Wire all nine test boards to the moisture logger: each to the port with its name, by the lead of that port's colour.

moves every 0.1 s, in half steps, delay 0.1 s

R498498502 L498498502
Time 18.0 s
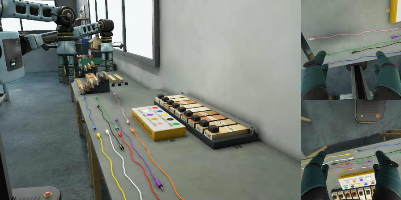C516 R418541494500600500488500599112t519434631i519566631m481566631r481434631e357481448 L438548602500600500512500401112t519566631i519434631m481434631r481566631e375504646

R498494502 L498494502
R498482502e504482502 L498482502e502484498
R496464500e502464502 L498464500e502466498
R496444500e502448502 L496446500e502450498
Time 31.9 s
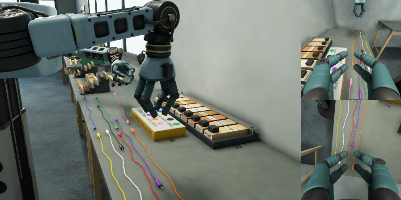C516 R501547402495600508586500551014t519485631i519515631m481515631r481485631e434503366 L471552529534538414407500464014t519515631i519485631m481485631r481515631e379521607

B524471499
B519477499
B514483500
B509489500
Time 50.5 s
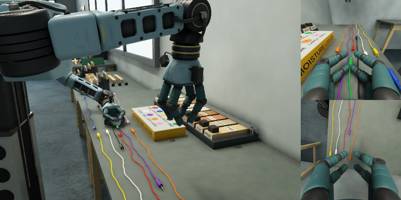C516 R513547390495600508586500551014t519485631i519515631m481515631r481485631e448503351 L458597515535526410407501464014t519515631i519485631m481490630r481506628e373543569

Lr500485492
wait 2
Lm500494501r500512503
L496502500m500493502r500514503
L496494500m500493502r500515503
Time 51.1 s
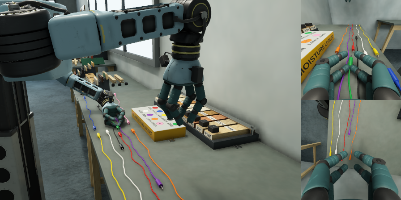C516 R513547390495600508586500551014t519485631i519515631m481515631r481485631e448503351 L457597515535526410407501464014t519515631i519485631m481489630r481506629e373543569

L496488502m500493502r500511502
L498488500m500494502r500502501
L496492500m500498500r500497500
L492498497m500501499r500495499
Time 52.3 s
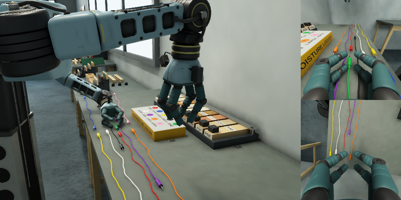C516 R513547390495600508586500551014t519485631i519515631m481515631r481485631e448503351 L456597515535526410407500464014t519515631i519485631m481485631r481516631e372542569

hold
hold
Lm500515494r500484494
hold
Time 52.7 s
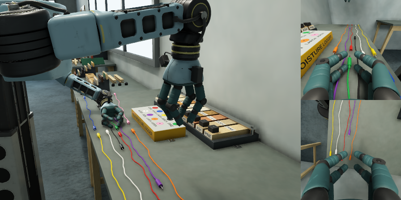C516 R513547390495600508586500551014t519485631i519515631m481515631r481485631e448503351 L456597515535526410407500464014t519515631i519485631m481485631r481515631e372542569

hold
Lm500510496r500485494
Lm500516493r500480490
hold
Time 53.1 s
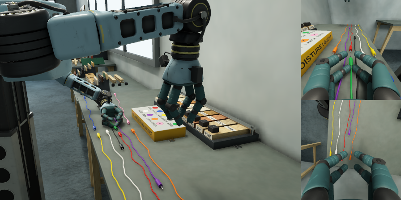C516 R513547390495600508586500551014t519485631i519515631m481515631r481485631e448503351 L455597514535526410407500464014t519515631i519485631m481493628r481510630e372542569

hold
Lr500480490
hold
hold
Lm500489503r500506501
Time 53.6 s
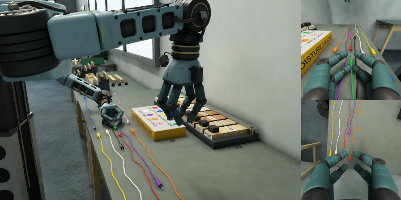C516 R513547390495600508586500551014t519485631i519515631m481515631r481485631e448503351 L455597514535526410407500464014t519515631i519485631m481494629r481510630e372542569

L500502502m500487503r500507502
L500494502m500485503r500507502
L498488502m500492502r500507502
L498488500m500499500r500507502
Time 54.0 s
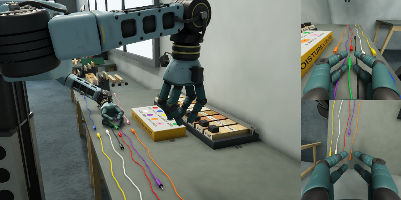C516 R513547390495600508586500551014t519485631i519515631m481515631r481485631e448503351 L456597515535526410407500464014t519515631i519485631m481483631r481514631e372542569

L500492500m500503500r500503501
L504498502r500499499
L508504505r500497499
L506508505
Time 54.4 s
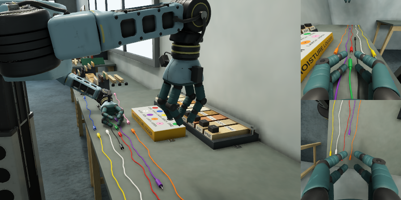C516 R513547390495600508586500551014t519485631i519515631m481515631r481485631e448503351 L456596515535526410407500464014t519515631i519485631m481484631r481518632e372541569

L502510502
L498508500
L498506500
hold
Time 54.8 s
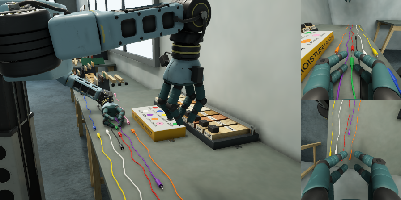C516 R513547390495600508586500551014t519485631i519515631m481515631r481485631e448503351 L457597515535526410407500464014t519515631i519485631m481484632r481516631e373542569

Lm500501499
hold
Lr500499500
hold
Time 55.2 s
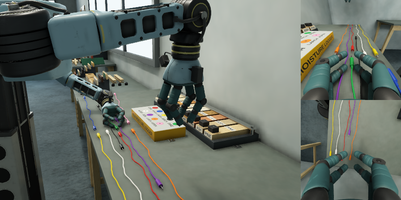C516 R513547390495600508586500551014t519485631i519515631m481515631r481485631e448503351 L457597515535525410407501464014t519515631i519485631m481484631r481516631e373543569

Lm500502500
L498498502504500502500t500496498i500505498m500505498r500494498
L498490502508500505500t500485494i500522490m500522491r500478490
L496484502515500507500t500495498i500508497m500508497r500492497
L494482503525500510500t500485493i500523487m500524487r500477487e500454546
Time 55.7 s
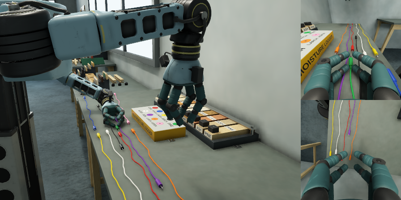C516 R513547390495600508586500551014t519485631i519515631m481515631r481485631e448503351 L457596515535529411407500464000t519508628i519494628m481493628r481506628e373542569

L494486501533500513500t500484492i500523486m500522486r500478486
L494494501535500513500t500483491i500524485m500524485r500477485
L496500502529500511500t500502501i500499501m500500501r500501501
L498506502521500508500t500505502i500495502m500496502r500505502
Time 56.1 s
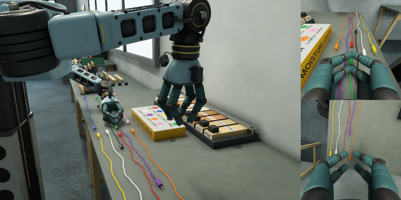C516 R513547390495600508586500551014t519485631i519515631m481515631r481485631e448503351 L456595516532547418407500464000t519506628i519496627m481495627r481504627e373534578

L498510502514500505500t500506503i500493503m500494503r500507503
L498512500t500502501i500497501m500497501r500503501
L498510500t500495498i500507497m500507497r500493497
Lt500488494i500517491m500518491r500482491
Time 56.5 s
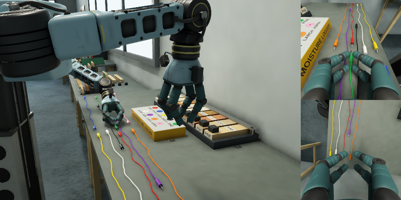C516 R513547390495600508586500551014t519485631i519515631m481515631r481485631e448503351 L456597516530554422407500464004t519511630i519491629m481490630r481509629e376530582

L498504502t500488494i500518490m500519490r500481490
Lt500491496i500513493m500515492r500485492
Lt500493497i500511494m500513493r500487493
L498500500i500511495r500487494
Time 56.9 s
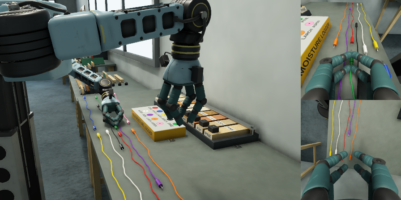C516 R513547390495600508586500551014t519485631i519515631m481515631r481485631e448503351 L456597516530555422407500464000t519507628i519496627m481493629r481506628e376531581

Li500510495m500513494r500488494
Lt500494498i500510496m500512495r500488495
Lt500504503i500492504m500495503r500506503
Lm500493503r500507504
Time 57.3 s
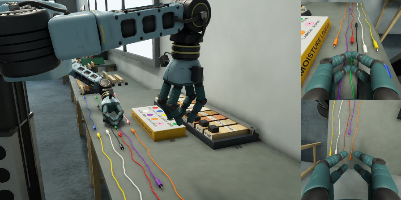C516 R513547390495600508586500551014t519485631i519515631m481515631r481485631e448503351 L456597516530555422407500464000t519508629i519496628m481493629r481506629e376531581

Li500493503m500493503r500508503
Lm500493502r500507502
Lt500501500m500494502r500507502
Lm500494502r500506502
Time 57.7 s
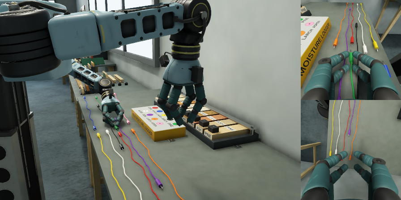C516 R513547390495600508586500551014t519485631i519515631m481515631r481485631e448503351 L456597516530555422407500464006t519511631i519489631m481490631r481511631e376531582

hold
Lt500505500i500495500m500490502r500510502
Lt500514500i500486500m500479501r500521501
Lt500513500m500477500r500522500
Lm500479499r500521499
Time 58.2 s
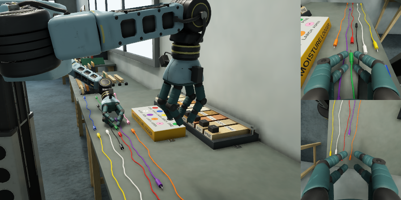C516 R513547390495600508586500551014t519485631i519515631m481515631r481485631e448503351 L456597516530554422407500464015t519516631i519485631m481484632r481517632e376531582

Lm500485499
Lm500491499
Lm500496499r500504499
Lm500499500r500500499
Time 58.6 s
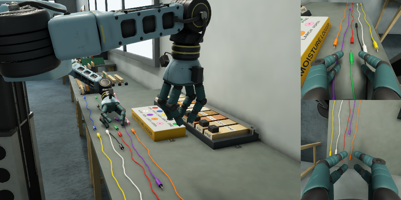C516 R513547390495600508586500551014t519485631i519515631m481515631r481485631e448503351 L456597516530555422407500464034t519525631i519475631m481466631r481535631e376531581

Lm500502500r500497500
Lm500505501r500495501
Lm500506501r500493501
Lm500508501r500492501
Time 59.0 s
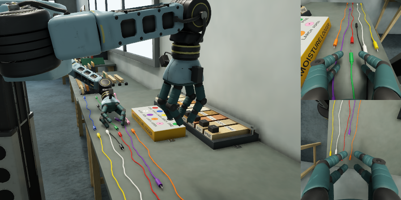C516 R513547390495600508586500551014t519485631i519515631m481515631r481485631e448503351 L456597516530555422407500464034t519525631i519475631m481466631r481534631e376531581

Lm500509500r500492500
L498500500t500495500i500505500m500507500r500493500
L498492500498500500500m500513500r500487500
L498480500494500497500t500495500i500505500m500513500r500487500
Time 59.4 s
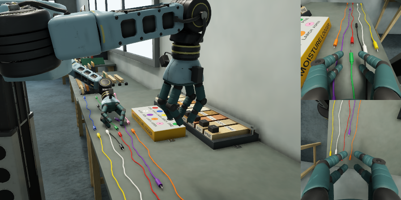C516 R513547390495600508586500551014t519485631i519515631m481515631r481485631e448503351 L456597516530555422407500464030t519523631i519477631m481472631r481527631e376531582

L498470498484500495500t500495500i500505500m500511500r500494500
L498466498475500490500t500495500i500505500r500495500
L500468496467500487500t500498500i500503500m500502500r500499500
L500474498463500484500t500492497i500513496m500514495r500485495
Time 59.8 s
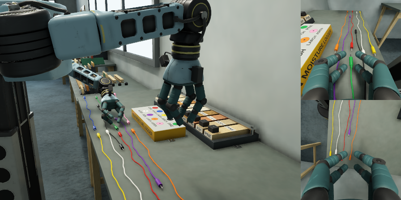C516 R513547390495600508586500551014t519485631i519515631m481515631r481485631e448503351 L456592516532546417407500464018t519517631i519482631m481484631r481517631e374531580

L502482496467500487500t500498499i500503499m500503499r500497499
L502490498475500490500t500491497i500512495m500513495r500487495
Lt500502502i500496502m500494502r500505502
L498498500492500497500i500496502
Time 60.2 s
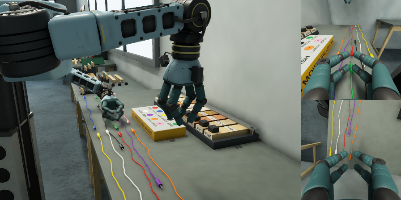C516 R513547390495600508586500551014t519485631i519515631m481515631r481485631e448503351 L457589515535528410407500464004t519511629i519491628m481493629r481508629e371537573

hold
hold
hold
L496502500
L492508497500498500500
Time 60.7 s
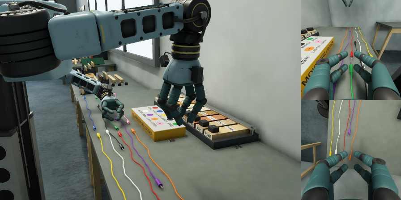C516 R513547390495600508586500551014t519485631i519515631m481515631r481485631e448503351 L457589515535526410407500464013t519515631i519485631m481485631r481514631e371538572

L490520497500494500500
L492532497500490500500
L496536500
L498534500
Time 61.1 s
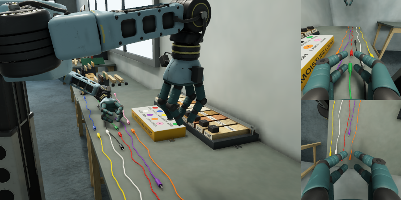C516 R513547390495600508586500551014t519485631i519515631m481515631r481485631e448503351 L456592514537525411408500461013t519515631i519485631m481485631r481515631e370539570

L498526500502498500500
L498518500
L498512502
hold
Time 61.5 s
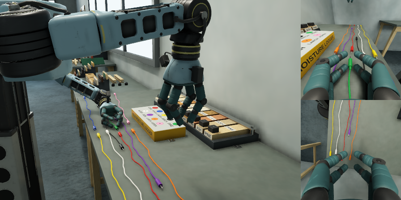C516 R513547390495600508586500551014t519485631i519515631m481515631r481485631e448503351 L456597514539526412409500459013t519515631i519485631m481485631r481515631e370541568

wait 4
L498502500
Lr500501500
hold
hold
hold
Lr500501500
hold
Lm500499500
hold
hold
Lm500517494r500483494
Lm500518494r500482494
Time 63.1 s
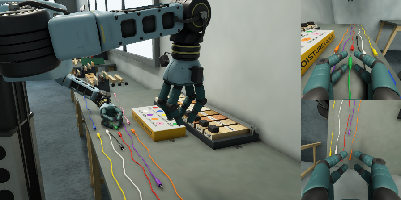C516 R513547390495600508586500551014t519485631i519515631m481515631r481485631e448503351 L456597514539526412409500459013t519515631i519485631m481485631r481515631e370542568

Lr500484495
Lm498510497r499490497
Lm498510496r499490496
Lm497510496r499490496
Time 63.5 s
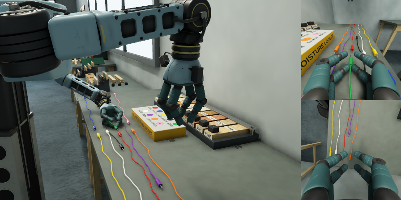C516 R513547390495600508586500551014t519485631i519515631m481515631r481485631e448503351 L456597515539526412409500459013t519515631i519485631m481491630r481509630e370542568

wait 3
L498492500
L498482500
L500462500
L504442500502502500500e493466529
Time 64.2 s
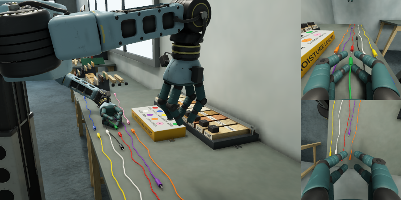C516 R513547390495600508586500551014t519485631i519515631m481515631r481485631e448503351 L456596514539526412409500459013t519515631i519485631m481491630r481509630e370541568

L518418500514506505500
L538402498525510510500
L567390494537514514500
L583386490541518514500
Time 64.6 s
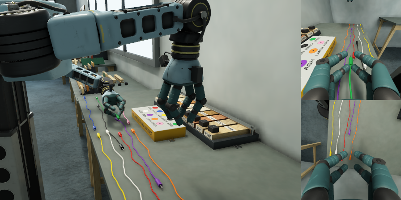C516 R513547390495600508586500551014t519485631i519515631m481515631r481485631e448503351 L460582514534537414407500463013t519515631i519485631m481491630r481509630e371533577

L582392486541518514500
L568404484541516514500e642426568
L556418483541514512500e618478527
L552428483543514510500e609542490
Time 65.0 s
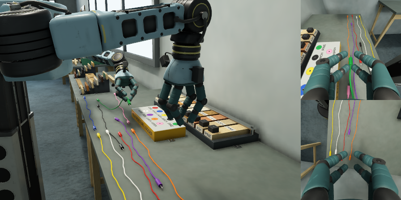C516 R513547390495600508586500551014t519485631i519515631m481515631r481485631e448503351 L473565512521560423404500474013t519515631i519485631m481491630r481509630e395519594

L552432477545514510500e624582464
L553440469549516509500
L550448461554520507500
L545460454558522507500e680520421
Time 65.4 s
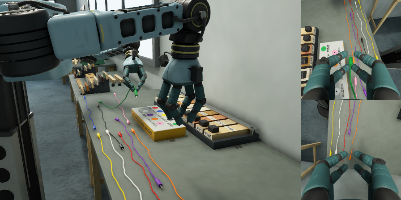C516 R513547390495600508586500551014t519485631i519515631m481515631r481485631e448503351 L481555508510580440402499483013t519515631i519485631m481491630r481509630e415528590

L541472452562522506500
L551484453562522504500e662468405
L569496454562522500500e650442402
L589504456562522498500e636416398
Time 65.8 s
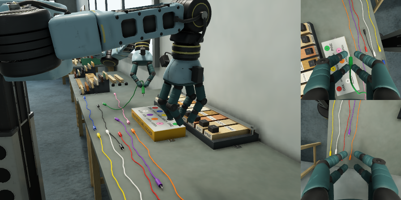C516 R513547390495600508586500551014t519485631i519515631m481515631r481485631e448503351 L490552500500596471400499496013t519515631i519485631m481491630r481509630e445530576

L602512457560522498500e621398391
L612524458561522496500e602390379
L618538459559522494500e579410361
L602558467551520491500e551450366
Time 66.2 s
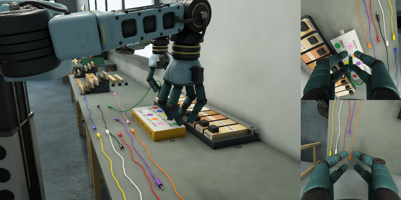C516 R513547390495600508586500551014t519485631i519515631m481515631r481485631e448503351 L508555493499600508400498509013t519515631i519485631m481491630r481509630e467515557

L572576479539516492500
L539584490525510492500
L514580497
L502562500
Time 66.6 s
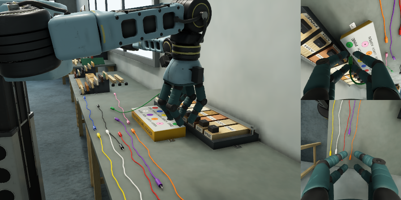C516 R513547390495600508586500551014t519485631i519515631m481515631r481485631e448503351 L520567490504595531401499517013t519515631i519485631m481491630r481509630e473509536

L496544502
L498528502
L496516500
L498508500
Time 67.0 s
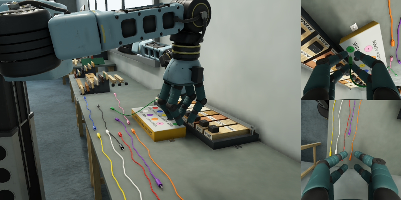C516 R513547390495600508586500551014t519485631i519515631m481515631r481485631e448503351 L520575490505595531401500517013t519515631i519485631m481491630r481509630e473513534

hold
hold
hold
L496500502
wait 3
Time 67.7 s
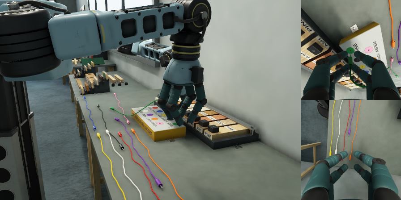C516 R513547390495600508586500551014t519485631i519515631m481515631r481485631e448503351 L520576489505595531402500517013t519515631i519485631m481491630r481509630e472514534

hold
hold
L498498504
hold
L498498504
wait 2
L500514504
L500528504
L500530504
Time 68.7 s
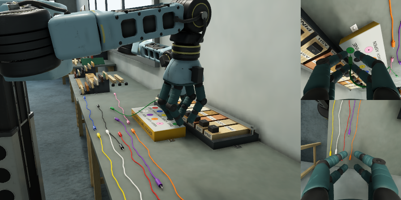C516 R513547390495600508586500551014t519485631i519515631m481515631r481485631e448503351 L520576490505595531402500517013t519515631i519485631m481491630r481509630e472514535

L498522502
L498514502
L496510502
L496508502
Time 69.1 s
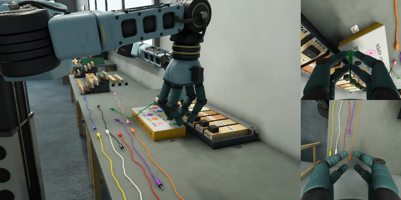C516 R513547390495600508586500551014t519485631i519515631m481515631r481485631e448503351 L521581490505595531402500517013t519515631i519485631m481491630r481509630e472516534

L498506502
L498504502
hold
hold
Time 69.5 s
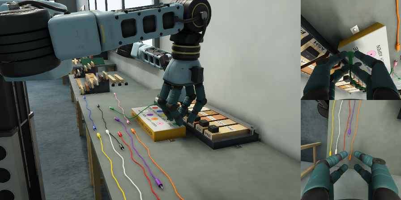C516 R513547390495600508586500551014t519485631i519515631m481515631r481485631e448503351 L520582490505595531402500517013t519515631i519485631m481491630r481508630e472517534

hold
L498504502
L496506502
L496512502
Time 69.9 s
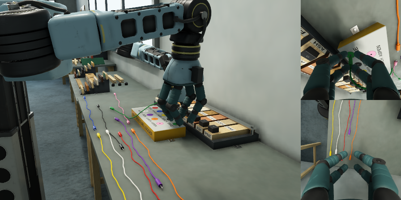C516 R513547390495600508586500551014t519485631i519515631m481515631r481485631e448503351 L520582490505595531402500517013t519515631i519485631m481491630r481508630e472517534

L498514502
L498518502
L498518502
L498520504
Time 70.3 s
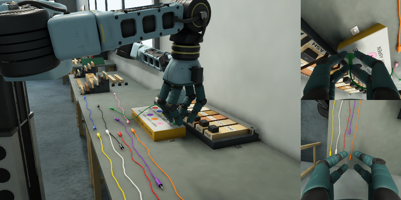C516 R513547390495600508586500551014t519485631i519515631m481515631r481485631e448503351 L520584490505595531402500517013t519515631i519485631m481491630r481509630e471518533

L498522504
L500526504
L498526504
hold
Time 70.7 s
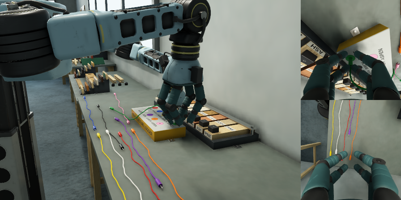C516 R513547390495600508586500551014t519485631i519515631m481515631r481485631e448503351 L520585490506595532402500518013t519515631i519485631m481491630r481508630e471518532

hold
L498514504
L498506504
L498498504
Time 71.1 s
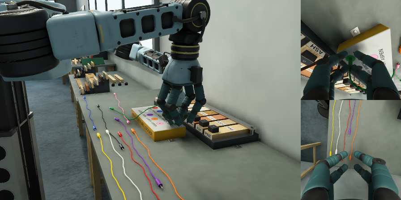C516 R513547390495600508586500551014t519485631i519515631m481515631r481485631e448503351 L520586490506594532402500518013t519515631i519485631m481491629r481508629e471518532

L498490504
L498488504
L496490504498500500500
L496492504e504490502
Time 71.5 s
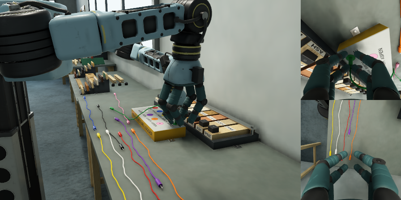C516 R513547390495600508586500551014t519485631i519515631m481515631r481485631e448503351 L520585490505595531402500518013t519515631i519485631m481491630r481509630e471518533

hold
Lm500511495
hold
hold
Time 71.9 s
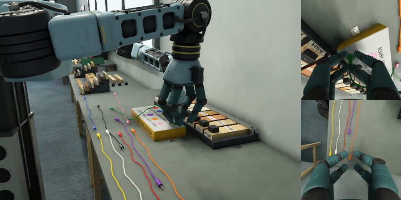C516 R513547390495600508586500551014t519485631i519515631m481515631r481485631e448503351 L520584490506595531402500518013t519515631i519485631m481490631r481508630e472517534

Lm500494500r500509501
L498494502m500493500r500510501
L498484502m500492500r500511501
L496472502m500496501r500505501
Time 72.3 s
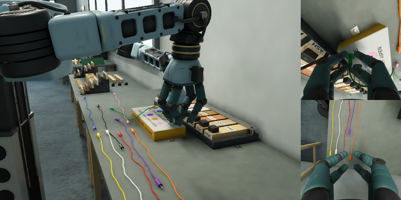C516 R513547390495600508586500551014t519485631i519515631m481515631r481485631e448503351 L520584490506595531402500518013t519515631i519485631m481486631r481514631e472517534

L498446502m500500501r500500501
L498420502m500502500r500498500
L498400504498500500500
R495498506 L495388510496502502500
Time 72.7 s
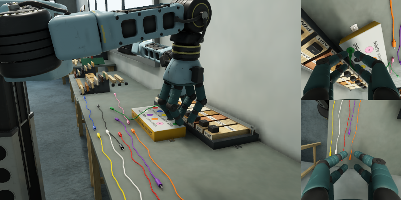C516 R513547390495600508586500551014t519485631i519515631m481515631r481485631e448503351 L520574490506595531402500518013t519515631i519485631m481484631r481516632e472514535

R490498523506502503500 L487382531492504503500e501448550
R483496549511504507500 L480382558488506503500e494434580
R472494580521508512500 L471396590484506502500e479434611
R464494605531512517500 L463416615484506504500e462438627
